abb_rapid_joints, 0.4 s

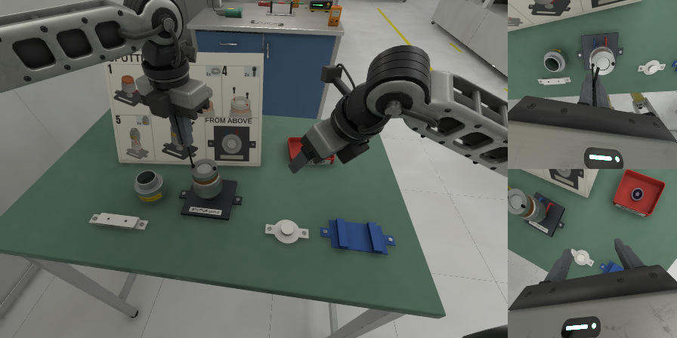R joints 49 56 -45 131 -118 92 39, 412 -194 182, 40 15 -91, 37 -93 1, 78. L joints 94 15 -91 75 -86 92 23, 501 44 198, -1 1 -100, -60 -80 0, 3. Torso joints 474. Base. Head -12 47. Camera 118 -16 497, 67 -14 -73, -21 -98 0
T_ROB_R: MoveAbsJ [49.5,56.0,-45.3,130.9,-117.8,91.8,39.1], vmax, fine, tool0;
T_ROB_R: g_MoveTo 77.6;
T_ROB_L: MoveAbsJ [94.1,15.0,-90.8,74.8,-85.9,92.3,22.7], vmax, fine, tool0;
T_ROB_L: g_MoveTo 3.4;
Set_torso [474.0];
Set_base [0.0,0.0,0.0];
Set_head [-11.9,47.0];

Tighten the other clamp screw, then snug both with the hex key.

T_ROB_L: MoveAbsJ [93.6,15.0,-91.1,75.0,-86.3,91.7,23.0], vmax, fine, tool0;
T_ROB_L: g_MoveTo 0.0;
Set_base [-0.1,0.0,0.0];
